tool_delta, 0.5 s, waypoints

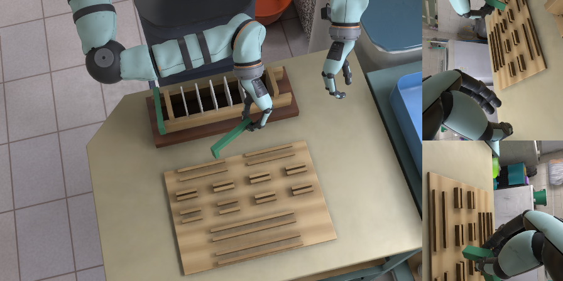R 31 1092 508, -37 86 -34, 68 0 -73, 9, tips 13 27 105, 18 49 106, 3 48 105. L 243 1066 578, 42 85 -33, 61 1 79, 24, tips 13 -21 105, 17 -57 106, 3 -57 105. Base. Camera 1232, -5 92 39, 100 5 0

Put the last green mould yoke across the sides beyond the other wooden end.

R597485437467500444491t500517494i500493498m501491496 L500500500500500500501t500500500i500500500m500500500 B500500500
